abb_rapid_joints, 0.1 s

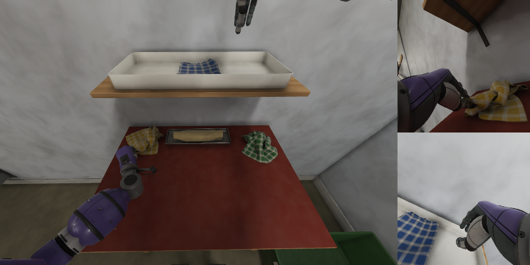R joints 123 31 -81 86 61 -85 62, 592 -116 525, 29 0 -96, 95 -15 29, 22, tips 15 28 124, 21 65 125, 4 65 125, -13 66 122. L joints 13 35 -32 95 -58 -58 113, 494 322 51, 69 24 -68, -52 -50 -70, 0, tips 15 -39 125, 22 -53 126, 3 -49 126, -12 -47 122. Torso joints 523. Base. Head 0 46. Camera 104 0 581, 70 0 -72, 0 -100 0
T_ROB_R: MoveAbsJ [123.4,31.4,-80.7,86.3,60.5,-85.1,62.1], vmax, fine, tool0;
T_ROB_R: g_MoveTo 22.2;
T_ROB_R: Set_thumb [15.3,28.1,124.3];
T_ROB_R: Set_index [20.8,65.3,125.2];
T_ROB_R: Set_middle [3.7,65.2,125.0];
T_ROB_R: Set_ring [-12.7,65.8,121.7];
T_ROB_L: MoveAbsJ [12.6,34.9,-31.6,94.9,-58.4,-58.0,112.7], vmax, fine, tool0;
T_ROB_L: g_MoveTo 0.0;
T_ROB_L: Set_thumb [14.5,-39.4,125.2];
T_ROB_L: Set_index [21.8,-52.5,126.2];
T_ROB_L: Set_middle [2.8,-48.8,125.9];
T_ROB_L: Set_ring [-12.2,-46.9,122.1];
Set_torso [523.4];
Set_base [0.0,0.0,0.0];
Set_head [-0.1,45.8];

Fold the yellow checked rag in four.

T_ROB_R: MoveAbsJ [123.4,31.3,-80.7,86.3,60.5,-85.2,62.1], vmax, fine, tool0;
T_ROB_R: g_MoveTo 22.7;
T_ROB_R: Set_thumb [15.5,27.5,124.8];
T_ROB_R: Set_index [20.6,65.7,125.4];
T_ROB_R: Set_ring [-12.7,65.9,122.1];
T_ROB_L: MoveAbsJ [10.6,39.6,-32.5,102.0,-55.5,-57.8,108.8], vmax, fine, tool0;
T_ROB_L: Set_thumb [17.9,-64.3,114.8];
T_ROB_L: Set_index [19.6,-36.7,119.2];
T_ROB_L: Set_middle [4.4,-40.9,121.6];
T_ROB_L: Set_ring [-12.2,-46.8,122.1];
Set_base [-0.2,0.0,0.0];
